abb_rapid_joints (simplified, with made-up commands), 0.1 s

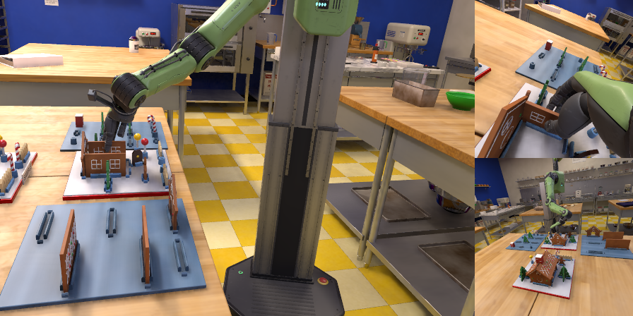R joints 22 37 51 -102 144, 360 -591 68, 5 -25 -97, -95 -30 3, 15, tips 15 32 124, 24 62 126, 6 62 126, -10 42 57. Torso joints 921. Base. Camera 1394 -182 471, -93 -4 -36, -7 99 8
MoveAbsJ [21.8,37.3,51.1,-102.0,143.9], v10, fine, tool0;
g_MoveTo 14.8;
Set_thumb [14.6,31.8,124.4];
Set_index [23.8,61.5,125.7];
Set_middle [6.0,61.7,125.5];
Set_ring [-9.8,42.0,56.7];
Set_torso [920.6];
Set_base [0.0,0.0,0.0];

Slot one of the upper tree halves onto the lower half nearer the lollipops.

MoveAbsJ [21.9,37.2,51.1,-102.0,143.9], v10, fine, tool0;
g_MoveTo 21.6;
Set_thumb [14.7,28.3,124.4];
Set_index [23.9,65.1,125.7];
Set_middle [6.0,64.7,125.6];
Set_ring [-9.8,39.5,62.9];
